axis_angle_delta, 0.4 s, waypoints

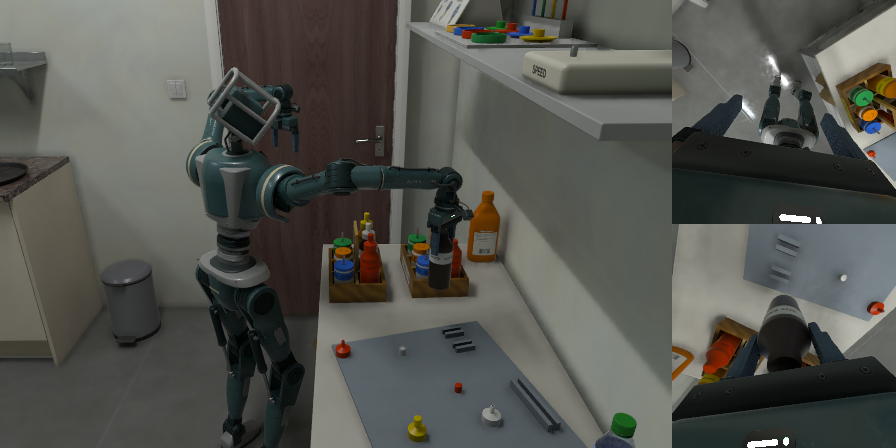R 246 -693 284, -1 1 -100, -100 0 1, 66. L 334 113 415, 0 0 -100, 0 -100 0, 110. Base. Camera -957 -1454 982, 65 65 -41, 70 -71 -1

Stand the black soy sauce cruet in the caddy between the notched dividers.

right position: 3.2 0.7 2.8; rotation: -0.02 -0.01 1.00 27.0; gripper: 6.3
left position: -0.1 0.1 0.0; rotation: -0.98 -0.22 0.01 0.1
base: 0.0 0.0 0.0
